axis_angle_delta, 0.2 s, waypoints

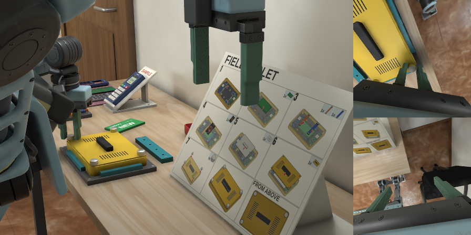R 364 -404 1102, -1 -1 -100, 0 -100 1, 110. L 350 343 811, 0 0 -100, -79 61 0, 25. Base. Camera 21 -1011 1283, 40 87 -31, 90 -43 -3

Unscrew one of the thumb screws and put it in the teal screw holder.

left position: 0.0 0.0 0.0; rotation: -0.01 0.01 -1.00 28.0
